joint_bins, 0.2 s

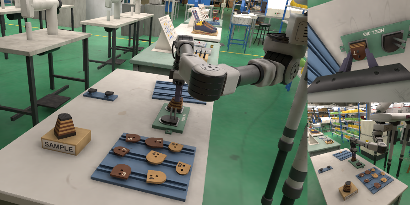R joints -62 88 85 133 87 95 102, 590 -27 75, 0 0 -100, -12 99 0, 39. Torso joints 612. Base. Camera 345 1025 494, 29 -87 -39, -93 -35 8

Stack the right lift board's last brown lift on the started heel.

128 128 128 128 128 128 128 114 128 128 128 128
